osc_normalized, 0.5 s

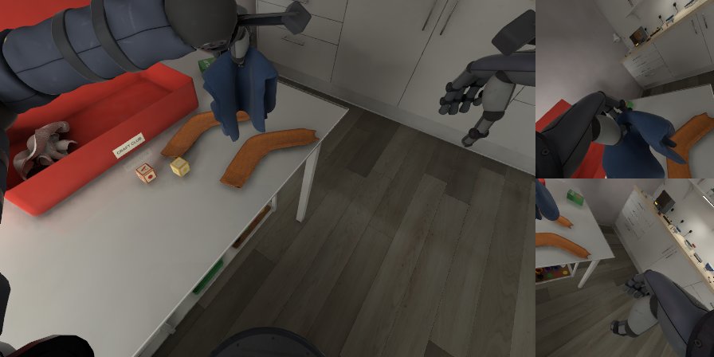R 481 -266 262, 0 0 -100, 100 9 0, 60, tips 15 9 125, 21 84 125, 4 84 125, -13 84 122, -28 87 109. L 586 108 288, 37 4 -93, -93 -9 -37, 0, tips 18 -46 121, 31 -58 125, 3 -60 126, -13 -53 122, -27 -54 109. Base. Head 6 52. Camera 125 7 532, 61 6 -79, 10 -99 0

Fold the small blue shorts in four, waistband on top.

[0.000, 0.000, 0.000, 0.000, 0.000, 0.000, -0.26, 0.000, 0.000, 0.000, 0.000, 0.000, 0.000, 0.000, 0.000, 0.000, 0.000, 0.000, 0.000, 0.000, 0.000, 0.000, 0.000, 0.000, 0.000, 0.000, 0.000, 0.000, 1.00, 0.000, 0.000, 0.000, 0.000, 0.000, 0.000, 0.000, 0.000, 0.000, 0.000, 0.000, 0.000, 0.000, 0.000, 0.000, 0.000, 0.000, -0.460, 0.000, 0.000]
